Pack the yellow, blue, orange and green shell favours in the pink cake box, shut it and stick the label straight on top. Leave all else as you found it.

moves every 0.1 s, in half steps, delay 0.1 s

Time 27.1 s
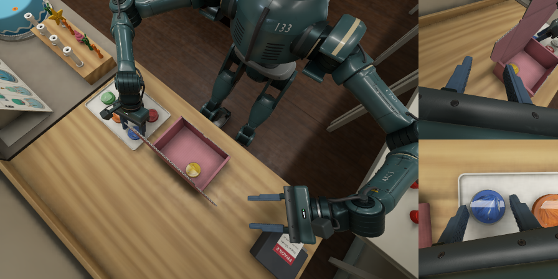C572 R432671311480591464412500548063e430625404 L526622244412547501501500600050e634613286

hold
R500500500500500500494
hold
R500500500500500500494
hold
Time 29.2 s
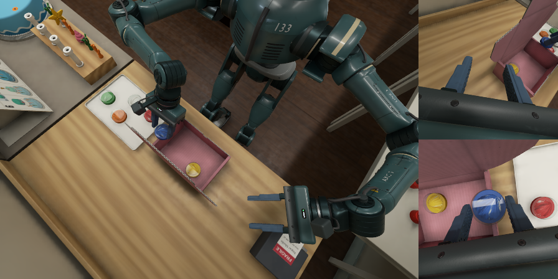C572 R467648300475592469422500563053e441613378 L526622244412547501501500600050e634613286

R549500450498506499500
R535500465
R518500483499502502500
hold
R500500500500500500500
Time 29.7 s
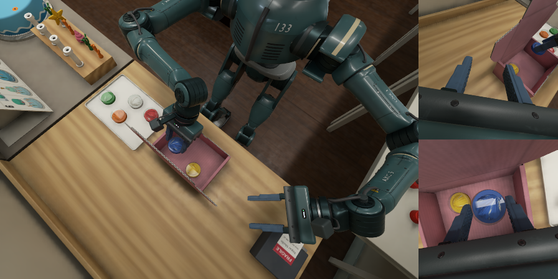C572 R475648292473591469424499566053e448612369 L526622244412547501501500600050e634613286

hold
R500502500
R498516496
R494534494
R490552489
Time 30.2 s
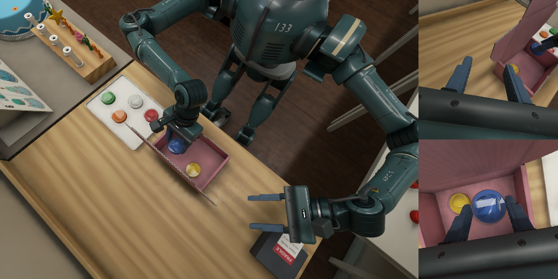C572 R475651291473591470424500565053e448613369 L526622244412547501501500600050e634613286

R488562488
R492560490e502538501
R495550492
R499542497
R500538500
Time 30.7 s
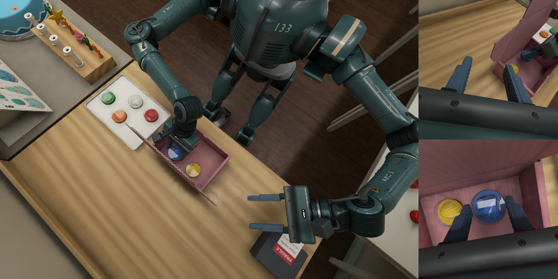C572 R473665289473591470424499565053e449621369 L526622244412547501501500600050e634613286

R500534500
R500530500
R500518500
hold
hold
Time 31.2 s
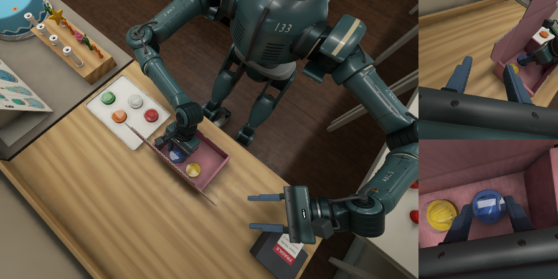C572 R473672289473591469424499565053e449624370 L526622244412547501501500600050e634613286

R500500500500500500517
hold
hold
hold
R502496501
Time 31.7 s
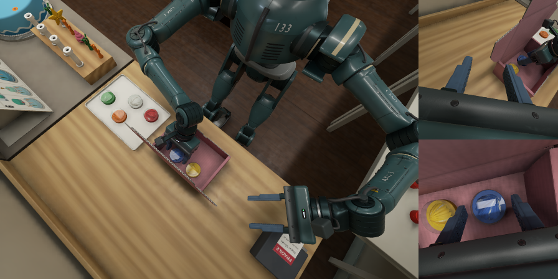C572 R473672289473591469424499565070e449624370 L526622244412547501501500600050e634613286

R503482502
R504462505
R506436509
R509418515
R510408522
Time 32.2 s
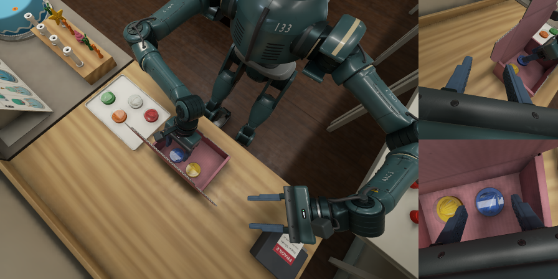C572 R474659291473591469424500565070e448618370 L526622244412547501501500600050e634613286

R500410531501500498500
R470438545504500498500
R440472557505500496500
R422498563506500494500
R418508562506500494500
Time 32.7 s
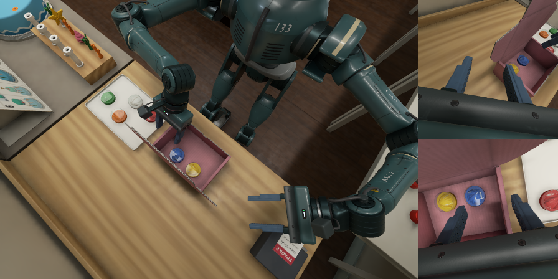C572 R464646303476593472424500565070e439612381 L526622244412547501501500600050e634613286

R418514562507500497500
R418516562507500497500
R418518562506500494500
R417522559505500496500
R419526560507500497500
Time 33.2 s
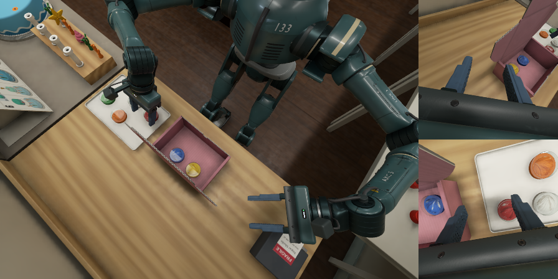C572 R442650320480595476424500565070e430615402 L526622244412547501501500600050e634613286

R421526557505500496500
R422528555505502496500
R428528552504502498500
R446522539504500498500
R463514526
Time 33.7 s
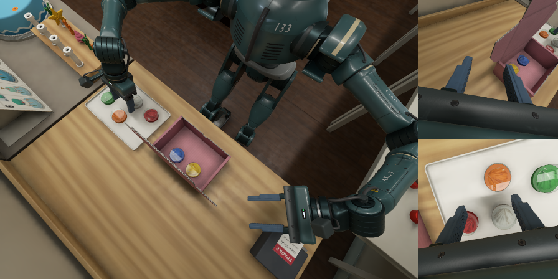C572 R424657333483596480424500565070e427617416 L526622244412547501501500600050e634613286

R481506512
hold
R500500500
hold
R498502499
R492510490
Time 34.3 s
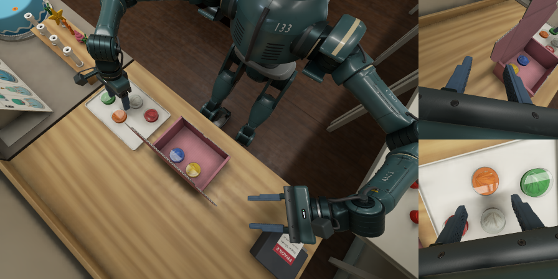C572 R420658335483597480424500565070e427618420 L526622244412547501501500600050e634613286

R485520482
R478528475
R474534470
R480538476
R489538487
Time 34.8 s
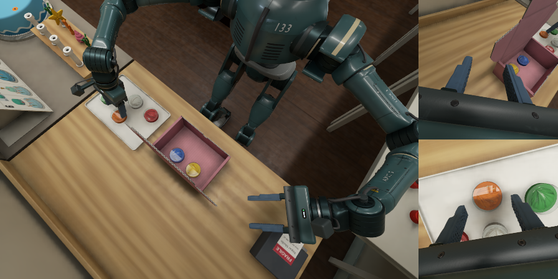C572 R415666329483597481424500565070e428621414 L526622244412547501501500600050e634613286

R494534494
R497528498
R498516499
hold
hold
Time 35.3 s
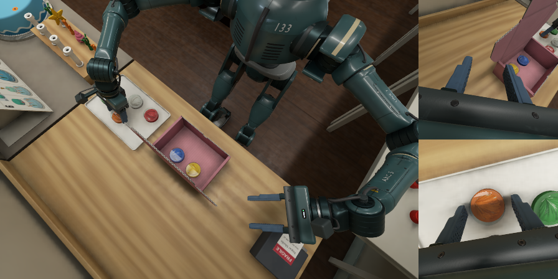C572 R414672328483597480424500565070e428623414 L526622244412547501501500600050e634613286

hold
R500500500
R500500500500500500494
hold
R500500500500500500494
R500500500500500500494
hold
R500500500500500500494
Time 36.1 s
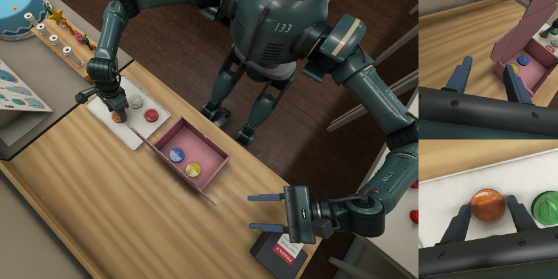C572 R414672328483597480424500565058e428623414 L526622244412547501501500600050e634613286

hold
R500500500500500500494
hold
R500500500500500500494
R500490500
R500472500
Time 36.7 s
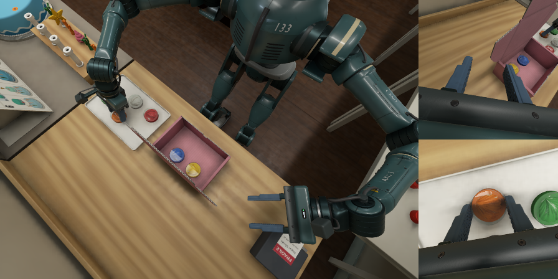C572 R414671328483597480424500565053e428623414 L526622244412547501501500600050e634613286

R505450499
R512436496
R533436488
R560446478
R583460471
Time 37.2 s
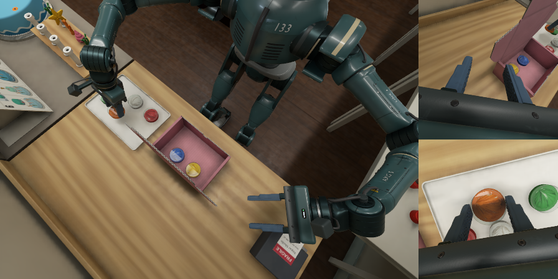C572 R421656326483597480424500565053e428617410 L526622244412547501501500600050e634613286

R593468467
R595474464
R596478462
R597482461
R594486457
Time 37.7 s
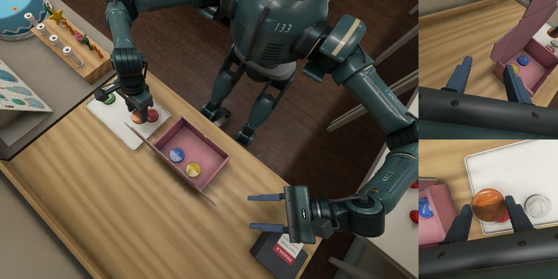C572 R447649316483597481424500565053e432615396 L526622244412547501501500600050e634613286

R595490452
R593496451
R594498450
R592498449
R592498449
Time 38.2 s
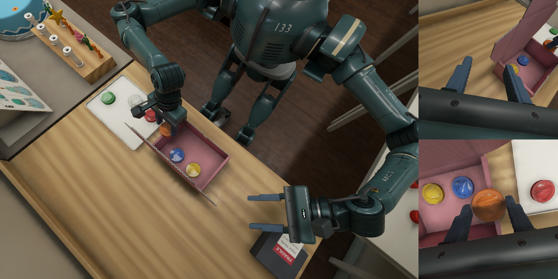C572 R472648303483597481424499565053e443612376 L526622244412547501501500600050e634613286

R592500449
R591500450
R586498452
R573498460
R554500470
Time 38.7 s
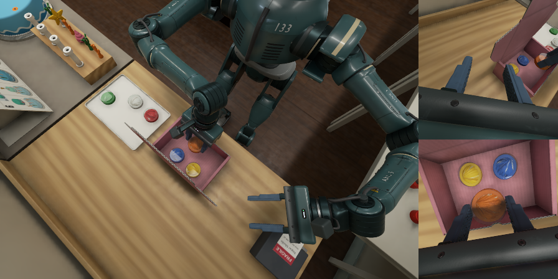C572 R493648291483597481424499565053e457610362 L526622244412547501501500600050e634613286

R532500482
hold
R503500499
R500500500
hold
R500508500
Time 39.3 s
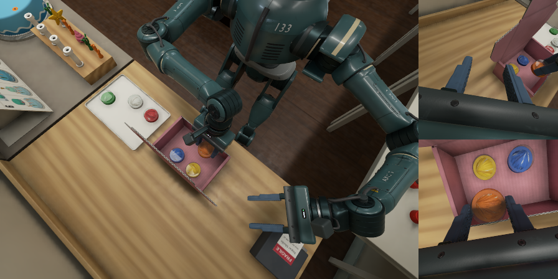C572 R499648288483597480424500565053e463609357 L526622244412547501501500600050e634613286

R500526500e498522499 Le500502500
R498546499
R498560499
R498562499
R498556499
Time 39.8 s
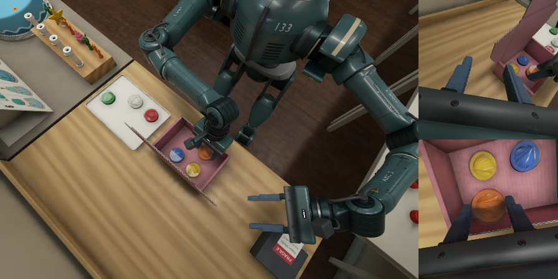C572 R499660288483597481424500565053e463617357 L526622244412547501501500600050e634613286

R500546500
R500540500
R500536500
R500532500
R500522500
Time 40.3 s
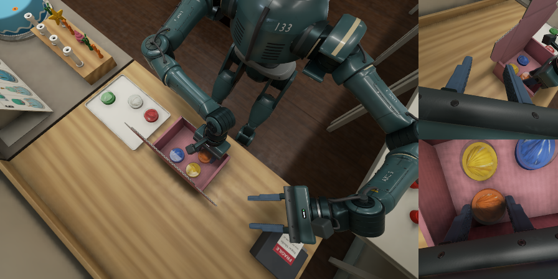C572 R499671288483597481424500565053e463622358 L526622244412547501501500600050e634613286

R500512500
hold
hold
R500500500500500500517
hold
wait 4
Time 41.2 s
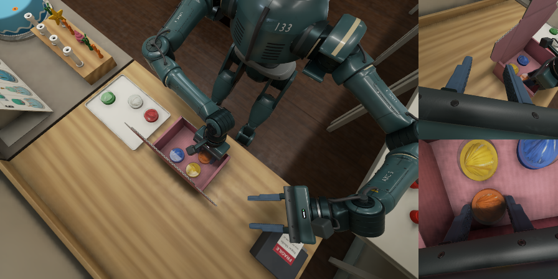C572 R499672288483597480424500565058e463622358 L526622244412547501501500600050e634613286

hold
hold
R499490502
R501470503
R502444504
